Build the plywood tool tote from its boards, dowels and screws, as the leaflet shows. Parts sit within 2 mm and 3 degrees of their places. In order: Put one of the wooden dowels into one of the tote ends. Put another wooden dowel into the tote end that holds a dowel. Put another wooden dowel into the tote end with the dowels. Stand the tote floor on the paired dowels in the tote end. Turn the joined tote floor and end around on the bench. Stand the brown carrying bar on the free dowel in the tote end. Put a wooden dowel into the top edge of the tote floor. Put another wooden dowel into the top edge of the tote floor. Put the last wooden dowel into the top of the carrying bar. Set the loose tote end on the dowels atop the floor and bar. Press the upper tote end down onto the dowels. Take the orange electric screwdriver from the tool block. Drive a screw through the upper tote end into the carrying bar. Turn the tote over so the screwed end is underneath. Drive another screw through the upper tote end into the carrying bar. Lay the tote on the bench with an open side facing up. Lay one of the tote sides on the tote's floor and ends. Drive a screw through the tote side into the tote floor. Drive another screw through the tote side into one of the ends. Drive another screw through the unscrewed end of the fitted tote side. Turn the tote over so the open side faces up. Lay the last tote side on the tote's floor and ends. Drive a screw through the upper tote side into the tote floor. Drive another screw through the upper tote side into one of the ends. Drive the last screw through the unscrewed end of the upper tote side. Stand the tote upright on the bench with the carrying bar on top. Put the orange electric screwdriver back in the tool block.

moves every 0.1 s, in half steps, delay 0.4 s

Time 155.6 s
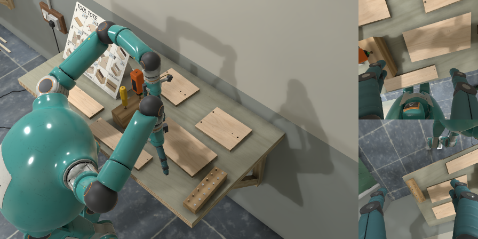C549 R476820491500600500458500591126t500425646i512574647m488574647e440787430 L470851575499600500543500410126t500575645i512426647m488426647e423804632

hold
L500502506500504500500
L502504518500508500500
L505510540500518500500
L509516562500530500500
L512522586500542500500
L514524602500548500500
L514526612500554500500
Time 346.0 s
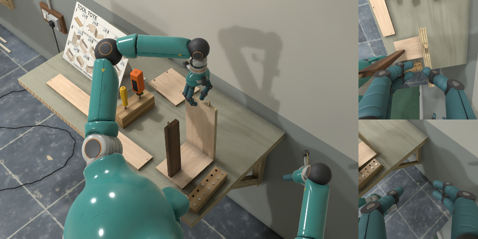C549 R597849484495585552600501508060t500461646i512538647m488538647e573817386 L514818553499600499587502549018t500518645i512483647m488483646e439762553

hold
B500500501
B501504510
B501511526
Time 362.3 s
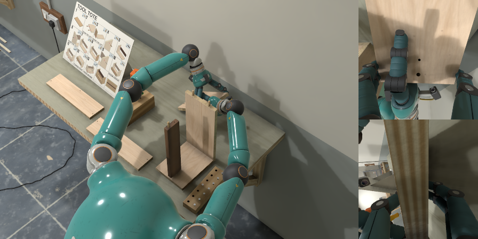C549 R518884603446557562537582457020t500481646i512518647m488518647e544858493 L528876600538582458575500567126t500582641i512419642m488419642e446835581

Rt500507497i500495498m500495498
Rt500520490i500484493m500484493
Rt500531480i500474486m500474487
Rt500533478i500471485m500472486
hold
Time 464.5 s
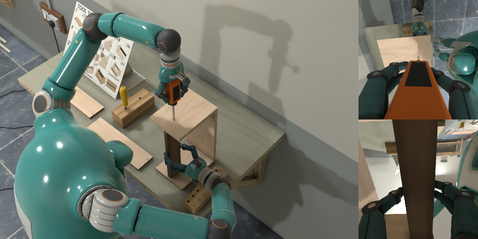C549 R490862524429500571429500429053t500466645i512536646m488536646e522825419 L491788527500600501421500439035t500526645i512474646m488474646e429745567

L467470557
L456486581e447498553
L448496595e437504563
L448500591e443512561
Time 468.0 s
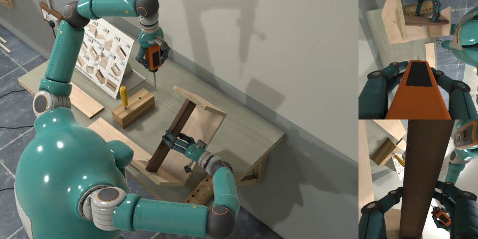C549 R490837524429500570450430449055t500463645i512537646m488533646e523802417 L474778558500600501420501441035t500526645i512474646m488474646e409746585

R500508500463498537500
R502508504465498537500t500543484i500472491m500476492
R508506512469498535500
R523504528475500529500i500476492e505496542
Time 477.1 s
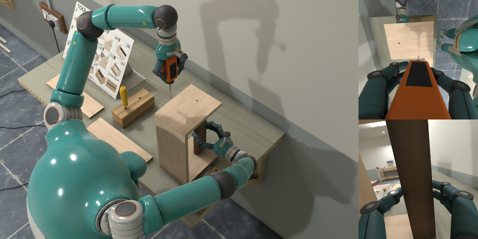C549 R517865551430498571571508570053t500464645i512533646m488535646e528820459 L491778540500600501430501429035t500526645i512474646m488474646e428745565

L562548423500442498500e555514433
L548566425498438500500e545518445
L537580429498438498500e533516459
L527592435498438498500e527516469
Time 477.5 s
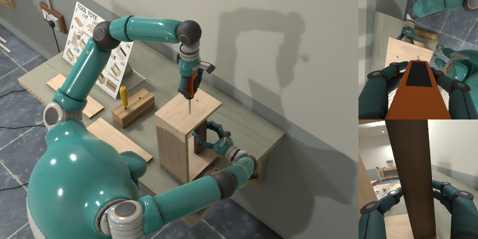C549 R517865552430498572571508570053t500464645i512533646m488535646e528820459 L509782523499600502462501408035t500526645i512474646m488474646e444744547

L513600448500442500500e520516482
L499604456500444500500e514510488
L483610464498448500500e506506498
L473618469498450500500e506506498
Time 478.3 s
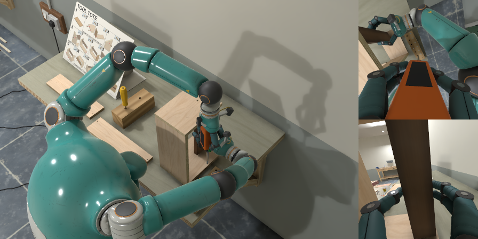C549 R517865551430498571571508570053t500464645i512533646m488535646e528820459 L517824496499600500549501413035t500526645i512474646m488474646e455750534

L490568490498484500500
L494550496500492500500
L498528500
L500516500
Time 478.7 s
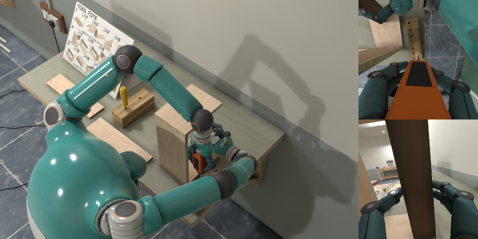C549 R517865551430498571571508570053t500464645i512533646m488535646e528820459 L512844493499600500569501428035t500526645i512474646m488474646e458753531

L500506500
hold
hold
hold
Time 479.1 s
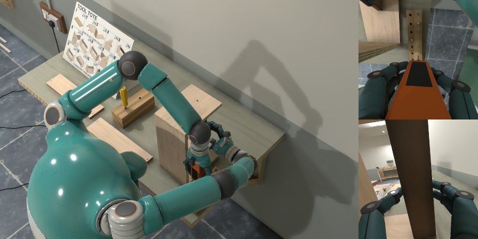C549 R517865551430498571571508570053t500463645i512533646m488535646e528820459 L511854492499600500573501432035t500526645i512474646m488474646e460756530

hold
hold
hold
L498496498
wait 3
L500504500
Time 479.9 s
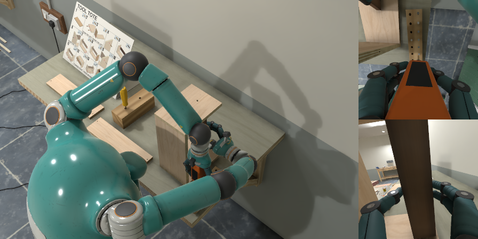C549 R517865551430498571571508570053t500463645i512533646m488535646e528820459 L511855492499600500573501431035t500526645i512474646m488474646e460756530

L502518498
L502522496
L502514498
L500506500
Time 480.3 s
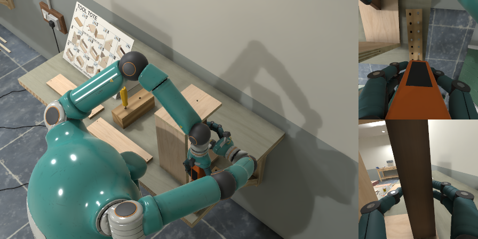C549 R517865551430498571571508570053t500463645i512533646m488535646e528820459 L511855492499600500573501431035t500526645i512474646m488474646e461756530

L500506500
L500506500
L500506500
L498504500
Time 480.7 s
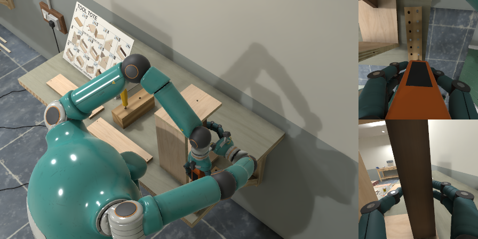C549 R517865551430498571571508570053t500463645i512533646m488535646e528820459 L511858491499600500573501431035t500526645i512474646m488474646e462758529

L498506500
hold
hold
L500502498
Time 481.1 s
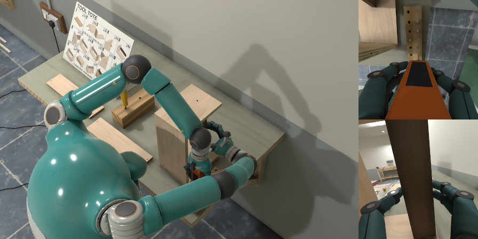C549 R517865551430498571571508570053t500463645i512533646m488535646e528820459 L511860491499600500573501431035t500526645i512474646m488474646e463759529

L500504498
hold
L498504500
hold
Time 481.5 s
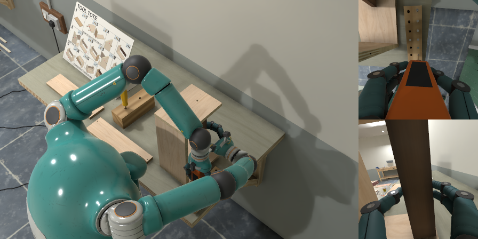C549 R517865551430498571571508570053t500463645i512533646m488535646e528820459 L511860491499600500573501431035t500526645i512474646m488474646e463759529

hold
hold
hold
hold
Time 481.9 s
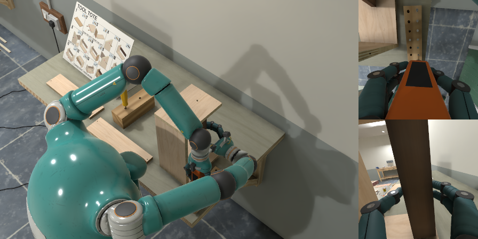C549 R517865551430498571571508570053t500463645i512533646m488535646e528820459 L511860491499600500573500431035t500526645i512474646m488474646e463759528

hold
hold
hold
L500500500
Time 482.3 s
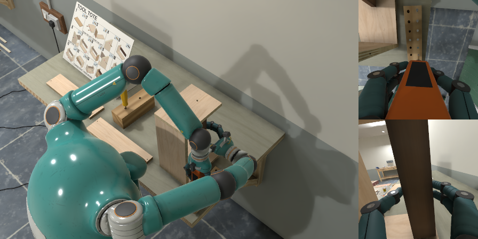C549 R517865551430498571571508570053t500463645i512533646m488535646e528820459 L511860491499600500573500431035t500526645i512474646m488474646e463759529

L498494500
L498482500
L500468500
L500458500
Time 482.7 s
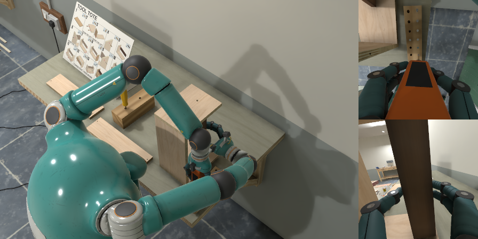C549 R517865551430498571571508570053t500463645i512533646m488535646e528820459 L511860491499600500573501431035t500526645i512474646m488474646e463759529

L502452500
L504440506
L506430514502498500500
L512414524502496500500
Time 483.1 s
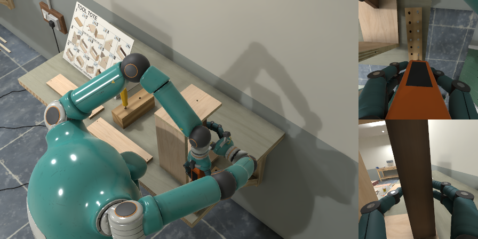C549 R517865551430498571571508570053t500463645i512533646m488535646e528820459 L511855491499600500573501431035t500526645i512474646m488474646e461756530

L517402532502494500500e474472509
L521392538504492500500e472472505
L523386540504492500500e478478502
L523386542502494500500e484484502
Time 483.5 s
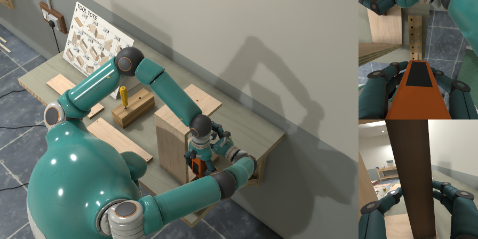C549 R517865551430498571571508570053t500463645i512533646m488535646e528820459 L513840494499600501574501432035t500526645i512474646m488474646e456751532

L521388546502494498500e486486502
L519392554500496494500e482486510
L519396562496496492500e484490516
L517400572492498488500
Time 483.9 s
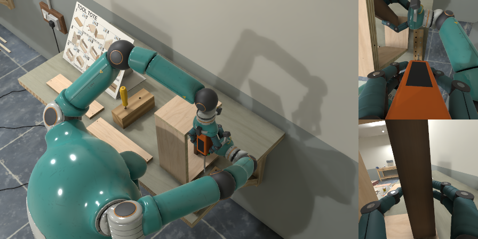C549 R517865551430498571571508570053t500463645i512533646m488535646e527820460 L518816503499600503577502437035t500526645i512474646m488474646e451746533

L514402578492498484500
Rt500539488i500468488 L502410582492494488500
L490418584494490494500
L476428587498484504500
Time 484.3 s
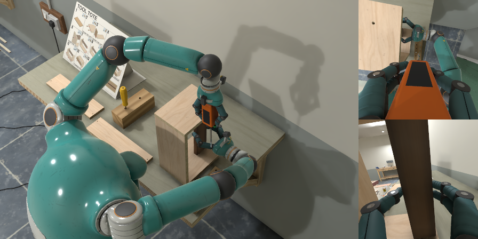C549 R517865551430498571571508570053t500463645i512533646m488535646e528820459 L522794516505600500579496439035t500526645i512474646m488474646e448744537

L462436587502478512500
L458452577502476514500
L459466567504478514500
L471492547504484512500
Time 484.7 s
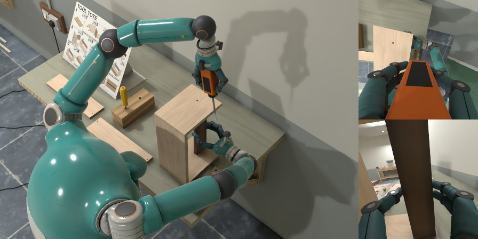C549 R517865551430498571571508570053t500463646i512533646m488535646e528820459 L521776534510599496583490445035t500526645i512474646m488474646e445743543

L483512526502490508500
L492524512
L496528504e480492516
L498522498e484492508
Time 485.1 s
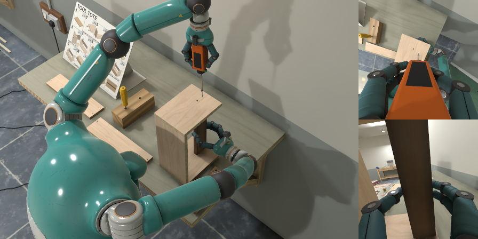C549 R517865551430498571571508570053t500463646i512533646m488535646e528820460 L513769549501600499591499458035t500526645i512474646m488474646e446745544

L500512498
hold
hold
L498498498
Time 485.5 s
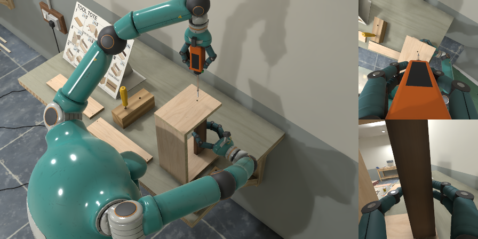C549 R517865551430498571571508570053t500463646i512533646m488535646e527820459 L512775551499600499592501460035t500526645i512474646m488474646e442743548

L498498498
hold
hold
L498502502
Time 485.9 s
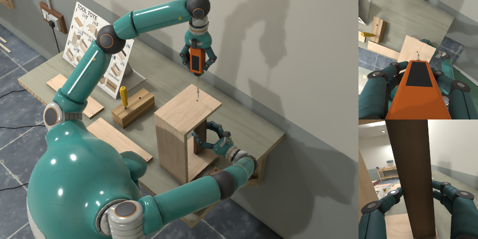C549 R517865551430498571571508570053t500463646i512533646m488535646e527820460 L512775551499600499592501460035t500526645i512474646m488474646e442743548

L496512506
L494514508
L496510506
L498504502
L500504498
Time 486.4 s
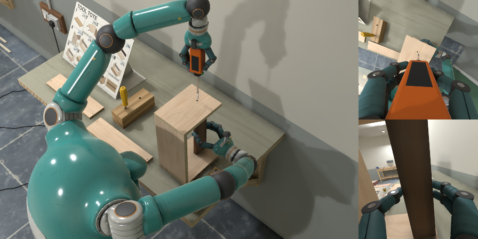C549 R517865551430498571571508570053t500463646i512533646m488535646e527820460 L512777551499600499592500460035t500526645i512474646m488474646e441743549

L500504498
L498504498
L498504500
L500502500
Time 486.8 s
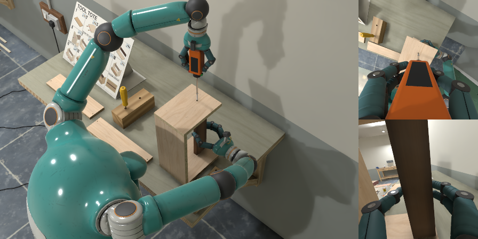C549 R517865551430498571571508570053t500463646i512533646m488534646e527820459 L511779552499600499592500460035t500526645i512474646m488474646e440743551

L500504500
hold
hold
L500504500
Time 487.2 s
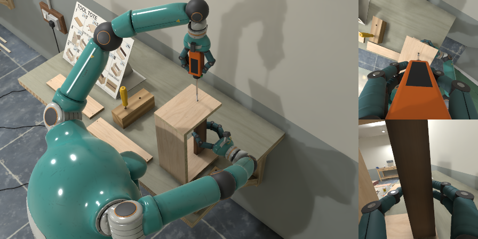C549 R517865551430498571571508570053t500463646i512533646m488534646e527820459 L511780552499600499592500460035t500526645i512474646m488474646e440743551

hold
hold
L498496500
L498500500
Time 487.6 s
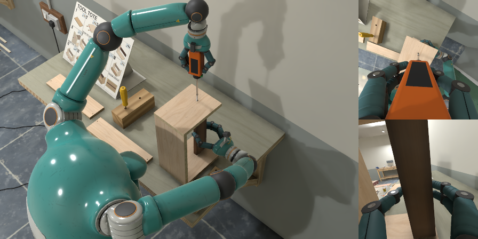C549 R517865551430498571571508570053t500463646i512533646m488534646e527820460 L511780552499600499592501460035t500526645i512474646m488474646e440743551

L500504500
L500504498
L500502498
L498502498
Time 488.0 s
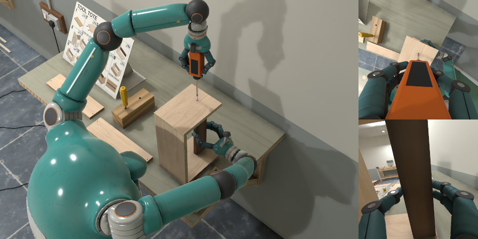C549 R517865551430498571571508570053t500463646i512533646m488534646e528820459 L511781552499600499592500460035t500526645i512474646m488474646e439743552

L498502500
hold
hold
L500500498
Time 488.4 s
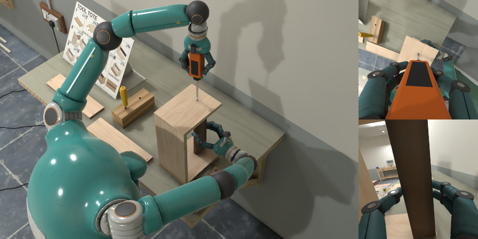C549 R517865551430498571571508570053t500463646i512533645m488534646e527820459 L511782552499600499592501460035t500526645i512474646m488474646e439743552

L500502498
L500502500
L500504500
L500504500
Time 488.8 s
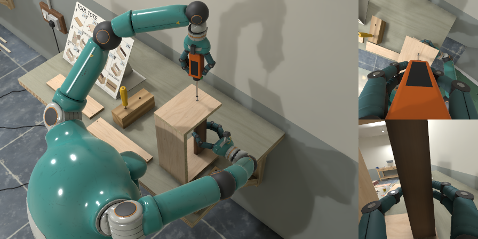C549 R517865551430498571571508570053t500463646i512533645m488534646e527820459 L511782552499600499592501460035t500526645i512474646m488474646e439743552

L498504500
L498504500
L500506498
hold
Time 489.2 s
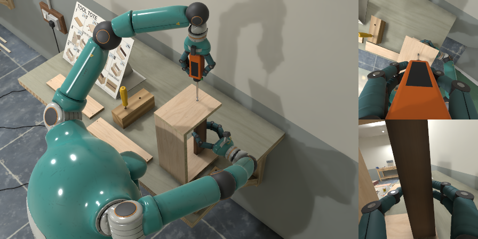C549 R517865551430498571571508570053t500463646i512533645m488534646e527820459 L511784552499600499592500460035t500526645i512474646m488474646e439743553

L500504500
hold
L500504500500500500500
hold
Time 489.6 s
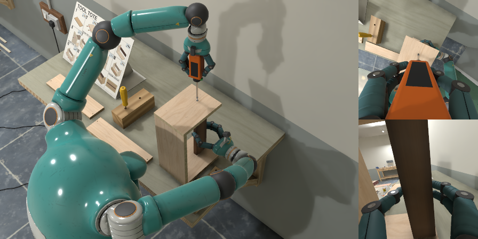C549 R517865551430498571571508570053t500463646i512533645m488534646e527820459 L511784552500600499592500460035t500526645i512474646m488474646e439743553

hold
hold
hold
L500516500
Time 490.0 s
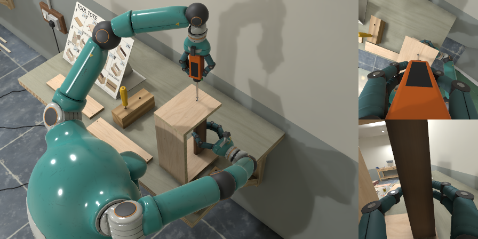C549 R517865551430498571571508570053t500463646i512532645m488534646e527820459 L511784552500600499592500460035t500526645i512474646m488474646e439743553

L500528500
L500538500
L502542502t500463482m500529490
hold
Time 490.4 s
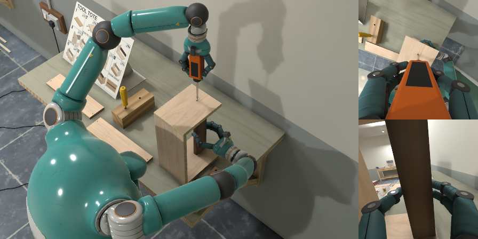C549 R517865551430498571571508570053t500463646i512532645m488534646e527820459 L511784552500600499592500460035t500526645i512474646m488474646e438743553

hold
L504538504
hold
L502534502
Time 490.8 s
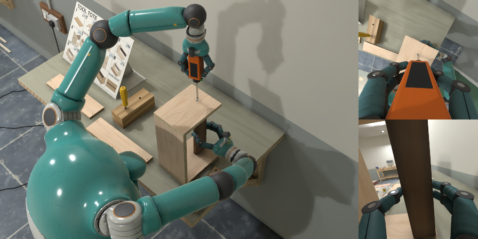C549 R517865551430498572571508570053t500463646i512533645m488534646e527821460 L511784551502600500592498461035t500526644i512474645m488474645e437743554

L502532502
hold
R500498500 L502532502
hold
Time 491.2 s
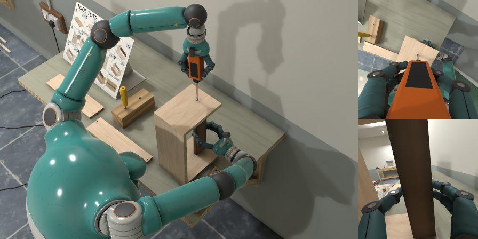C549 R517865551430498572571508570053t500463646i512533645m488534646e527821460 L511785552501600500592499461035t500526644i512474646m488474645e438743554

L502532502
L502532502
L502534502
hold
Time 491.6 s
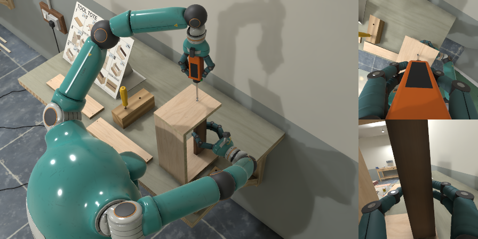C549 R517865551430498572571508570053t500463646i512533645m488534646e527820459 L511785552501600500592499461035t500526644i512474646m488474645e438743554

L502534502
L504534502
L504536502
hold
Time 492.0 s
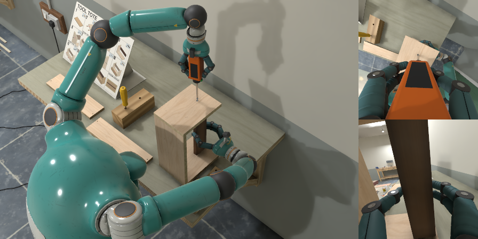C549 R517865551430498572571508570053t500463646i512533645m488534646e528820459 L511785552501600500592499461035t500526644i512474646m488474645e437743554

L502536502
L502536502
L504538502
hold
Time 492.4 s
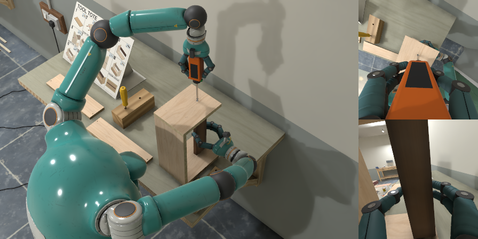C549 R517865551430498572571508570053t500463646i512533645m488534646e527820459 L511786552501600500592499461035t500526644i512474646m488474645e437743555

hold
hold
L502538502
hold
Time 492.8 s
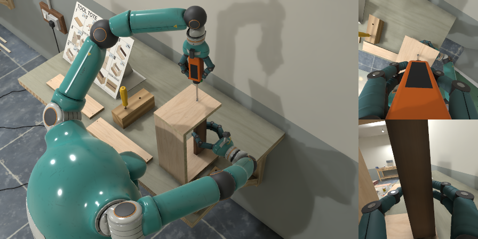C549 R517865551430498572571508570053t500463646i512533645m488534646e527820459 L511786551501600500592499461035t500526644i512474646m488474645e437743555

hold
L504538502
hold
hold
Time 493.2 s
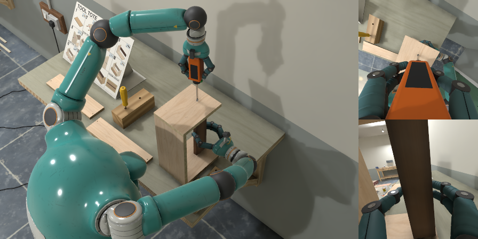C549 R517865551430498572571508570053t500463646i512533645m488534646e527820459 L511786551501600500592499461035t500526644i512474646m488474645e437743555

L502538502
hold
L504538504
hold
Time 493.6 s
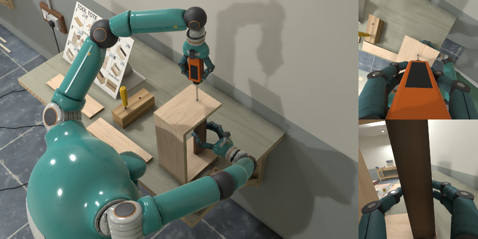C549 R517865551430498572571508570053t500463646i512533645m488534646e528820459 L511787551501600500592499461035t500526644i512474646m488474645e437743555

L504536502
hold
hold
L502536502
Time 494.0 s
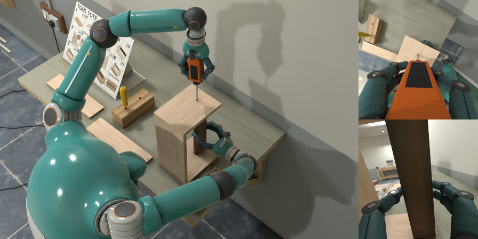C549 R517865551430498572571508570053t500463646i512533645m488534646e528820459 L511787552501600500592499462035t500526644i512474646m488474645e437743555

hold
hold
L504536502
hold
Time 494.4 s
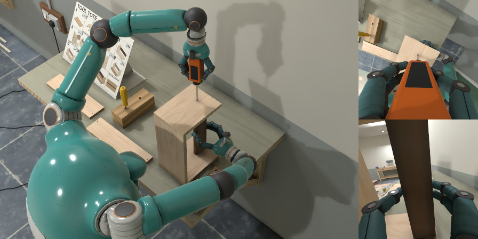C549 R517865551430498572571508570053t500463646i512533645m488534646e528820459 L511787551501600500592499462035t500526644i512474646m488474645e437743555

L502536502
hold
L504536504
L504536504
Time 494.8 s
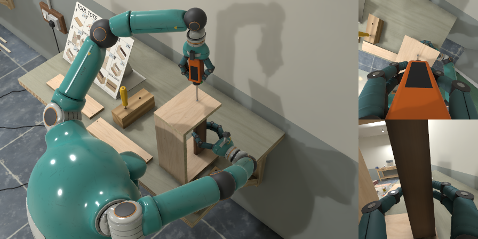C549 R517865551430498572571508570053t500463646i512533645m488534646e528820459 L511788551501600500592499462035t500526644i512474646m488474645e437743555

hold
L502536502
L502536502
hold
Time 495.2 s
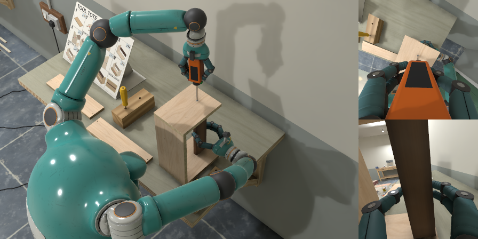C549 R517865551430498572571508570053t500463646i512533645m488534646e528820459 L511788552501600500592499462035t500526644i512474646m488474645e437743555

L502536502
hold
L502538502
hold
